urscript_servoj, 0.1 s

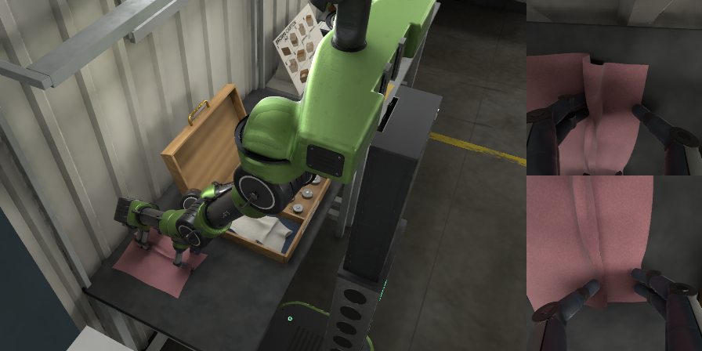R joints -36 12 66 36 -57 115, 445 107 16, 0 -2 -100, -5 -100 2, 45, tips 0 -29 145, 12 32 146, -12 34 146. L joints -7 29 40 42 -71 79, 600 89 16, 1 1 -100, -5 -100 -1, 58, tips 0 33 145, 12 -43 146, -12 -42 146. Torso joints 812. Base. Camera -180 788 1357, 31 -62 -73, -89 -45 0
servoj([-0.6273, 0.2122, 1.1603, 0.6204, -0.9972, 2.0026]) # right
rq_move(165) # right
set_thumb([0.000, -0.029, 0.145]) # right
set_index([0.012, 0.032, 0.146]) # right
set_middle([-0.012, 0.034, 0.146]) # right
servoj([-0.1206, 0.5121, 0.7007, 0.7335, -1.2472, 1.3829]) # left
rq_move(137) # left
set_thumb([0.000, 0.033, 0.145]) # left
set_index([0.012, -0.043, 0.146]) # left
set_middle([-0.012, -0.042, 0.146]) # left
set_torso([0.812])
set_base([0.000, 0.000, 0.0000])

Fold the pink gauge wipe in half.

servoj([-0.6266, 0.2121, 1.1519, 0.6296, -0.9909, 1.9953]) # right
rq_move(166) # right
set_thumb([0.000, -0.030, 0.145]) # right
set_index([0.012, 0.030, 0.146]) # right
set_middle([-0.012, 0.031, 0.147]) # right
servoj([-0.1245, 0.5194, 0.6735, 0.7535, -1.2372, 1.3684]) # left
rq_move(108) # left
set_thumb([0.000, 0.048, 0.145]) # left
set_index([0.012, -0.047, 0.146]) # left
set_middle([-0.012, -0.048, 0.146]) # left
set_base([0.000, 0.000, -0.0001])
